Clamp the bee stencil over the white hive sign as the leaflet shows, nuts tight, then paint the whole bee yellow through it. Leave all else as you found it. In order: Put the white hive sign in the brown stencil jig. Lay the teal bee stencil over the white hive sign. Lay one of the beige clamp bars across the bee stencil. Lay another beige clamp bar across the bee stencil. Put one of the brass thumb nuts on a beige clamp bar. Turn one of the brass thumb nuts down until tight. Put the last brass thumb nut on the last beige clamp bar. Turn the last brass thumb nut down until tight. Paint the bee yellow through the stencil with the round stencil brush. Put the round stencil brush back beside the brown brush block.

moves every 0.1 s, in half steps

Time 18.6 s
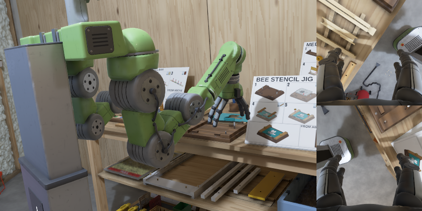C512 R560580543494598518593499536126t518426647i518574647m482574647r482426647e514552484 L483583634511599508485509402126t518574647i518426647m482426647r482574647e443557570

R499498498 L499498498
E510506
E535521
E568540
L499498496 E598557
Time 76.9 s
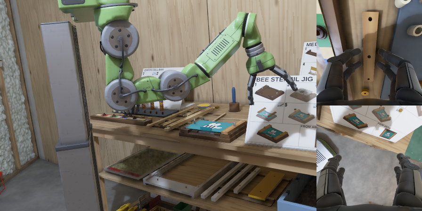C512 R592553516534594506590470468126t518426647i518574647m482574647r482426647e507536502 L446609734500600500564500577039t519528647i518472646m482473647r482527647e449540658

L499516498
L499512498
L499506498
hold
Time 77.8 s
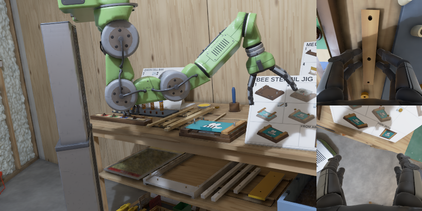C512 R592553516534594506590470468126t518426647i518574647m482574647r482426647e507536502 L446612735500600500564500577031t519523647i518476646m482476647r482524647e449540658

Lt500491497i500514496m500515496r500485496
Lt500485494i500522491m500523491r500478491
Lt500483494i500523491m500524491r500476491
Lt500484494
Lr500477491
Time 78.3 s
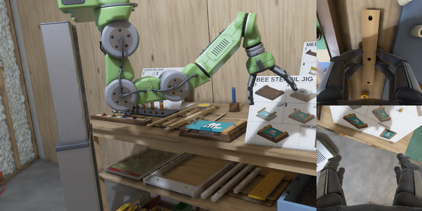C512 R592553516534594506590470468126t518426647i518574647m482574647r482426647e507536502 L446612735500600500564500577026t519521646i518479646m482479646r482521646e449540658

L500490496500502500500
L500470493
L510444485507506500500
L523424468512512500500
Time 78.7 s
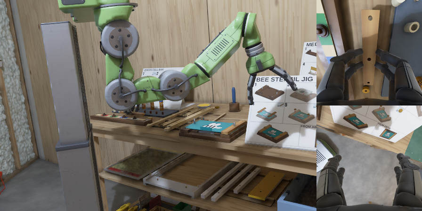C512 R592553517534594505590470468126t518426647i518574647m482574647r482426647e507536502 L447605733500600503566498575026t519521646i518479646m482479646r482521646e450541655

L538418450517520502500
L548416438522524501500
Re501502502 L555428427522528501500e521520403
L561440421522530501500
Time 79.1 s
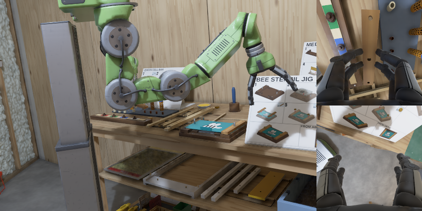C512 R592553516534594506590470468126t518426647i518574647m482574647r482426647e507536502 L458588720501598519578487561026t519521646i518479646m482479646r482521646e454546637

L566460418520534502500
L570480416515536503500
L571492415506536503500
L572498413495536503500
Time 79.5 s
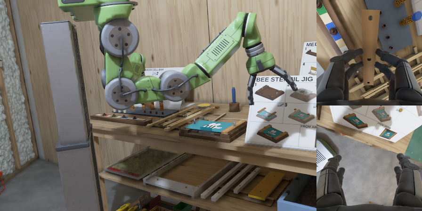C512 R592553516534594506590470468126t518426647i518574647m482574647r482426647e507536502 L472584704504596528591485539026t519521646i518479646m482479646r482521646e456551617

L576500415487538505500
L579500420481540506500
L586500428481540506500e518490492
L592500436486540503500e520496495
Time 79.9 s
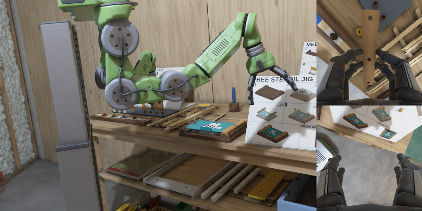C512 R592553516534594506590470468126t518426647i518574647m482574647r482426647e507536502 L489584687506599516599492513026t519521646i518479646m482479646r482521646e459549610

L598500442494538501500e519498494
L599498443498538501500e517498490
L599498443502536499500e517502490
L598498442502536496500e517504490
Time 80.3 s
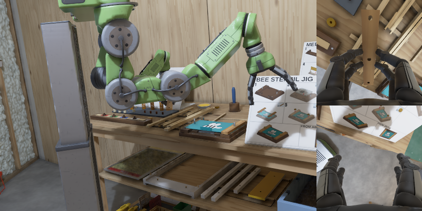C512 R592553516534594506590470468126t518426647i518574647m482574647r482426647e507536502 L510584676508599514599493487026t519521646i518479646m482479646r482521646e463549608

L592498436501534495500e514504488
L587498430502534496500e514504488
L577500421499534498500e513502486
L568504413497532502500e512500484
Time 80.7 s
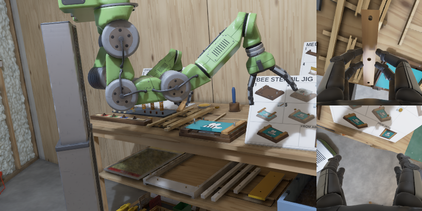C512 R592553516534594506590470468126t518426647i518574647m482574647r482426647e508537502 L527585661512599512593493464026t519521646i518479646m482479646r482521646e466550605

Re500500500 L556510404494532506500e508494482
L540518397492532509500
L526522396489530513500
L513528398487528514500e505506485
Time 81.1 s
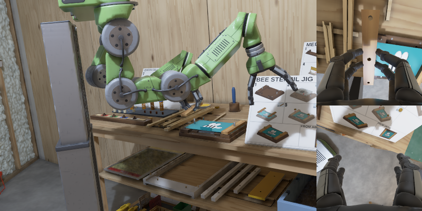C512 R592553516534594506590470468126t518426647i518574647m482574647r482426647e507537502 L535589640506600505583498445026t519521646i518479646m482479646r482521646e466549601

L505528416489524513500
L502530443492516509500
L500522472496508505500
L499512489
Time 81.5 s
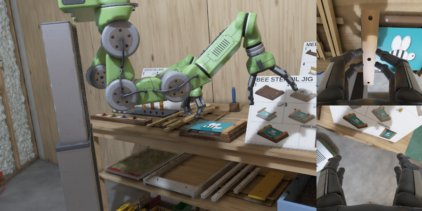C512 R593553516534594506590470468126t518426647i518574647m482574647r482426647e508537502 L535594629500600500577500436026t519521646i518479646m482479646r482521646e467550599

L498502497
hold
hold
L497504499
L496510500
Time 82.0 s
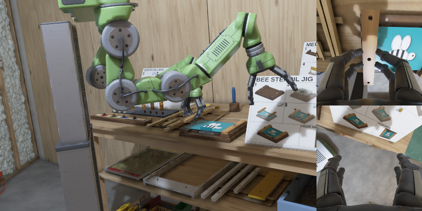C512 R592553516534594506590470468126t518426647i518574647m482574647r482426647e508537502 L535595629500600500577500436026t519521646i518479646m482479646r482521646e466551599

L496514500
L497514499
L499516498
L499518498
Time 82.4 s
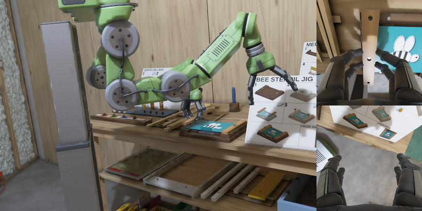C512 R592553516534594506590470468126t518426647i518574647m482574647r482426647e508537502 L535598629500600500577500437026t519521646i518479646m482479646r482521646e466553599

L497518499
L498514501
L497514499
L497514499
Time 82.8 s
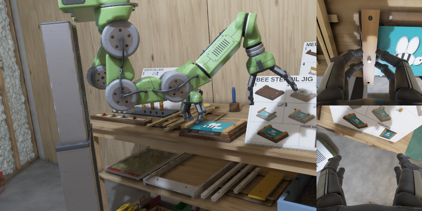C512 R592553516534594506590470468126t518426647i518574647m482574647r482426647e508537502 L535602629500600500577500437026t519521646i518479646m482479646r482521646e466554598

L497510499
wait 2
Lt500492497i500512496m500512496r500488496
Lt500499500i500501500m500501500r500499500
Lt500501500i500499500m500499500r500501500
Lt500502500i500499500m500499500r500502500
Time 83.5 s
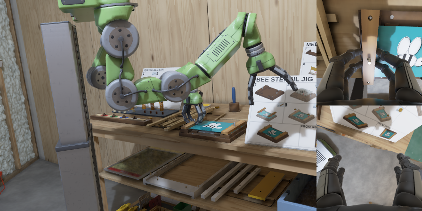C512 R592553516534594506590470468126t518426647i518574647m482574647r482426647e508537502 L535603629500600500577500437030t519522646i518477646m482477646r482522646e466555598

Lt500502500i500498500m500498500r500502500
Lt500503500i500498500m500498500r500503500
Lt500504500i500496500m500496500r500504500
Lt500505500i500498500m500497500r500505501
Lr500505501
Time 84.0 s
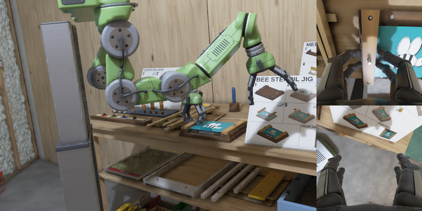C512 R592553516534594506590470468126t518426647i518574647m482574647r482426647e508537502 L535603629500600500577500437037t519527646i518473646m482473646r482525645e465555598

Lt500503500
L500490500500498500500t500505500i500497500m500497500r500509501
L499470503499496498500t500505501i500496500r500510501
L498452517500482496500t500501501i500497500m500498500r500505501
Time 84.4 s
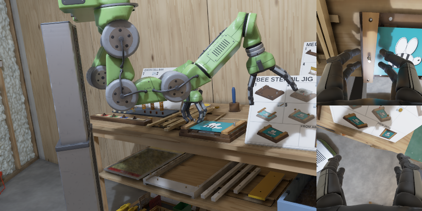C512 R593553516534594506590470468126t518426647i518574647m482574647r482426647e508537502 L535599630501600499579499438045t519532646i518471646m482471646r482533646e466554599

L496446541504462491500r500499500
L496452562506444487500r500497500
L495460572505434485500r500497500
L492470574505430485500
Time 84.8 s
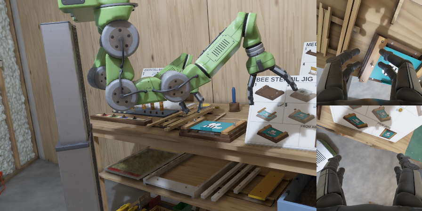C512 R592553516534594506590470468126t518426647i518574647m482574647r482426647e508537502 L535590643510599505596492475044t519530647i518470646m482470646r482531647e467553601

L486476572504428486500
L478480570503426489500
L468484564500426491500
L458490559496424493500
